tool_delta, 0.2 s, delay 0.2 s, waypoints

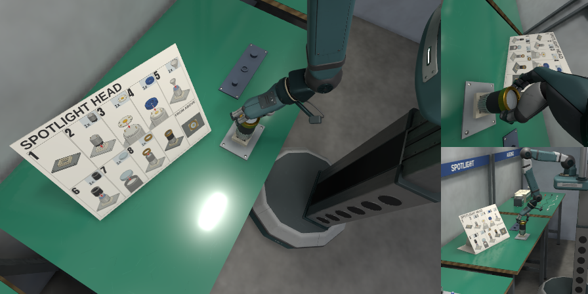R 132 626 365, -9 96 25, -96 -1 -29, 53, tips 15 11 124, 24 79 125, 6 79 125. Camera 757, 7 92 40, 100 -8 0

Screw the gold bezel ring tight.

R498500499506532545485t502511499i499494499m500495499
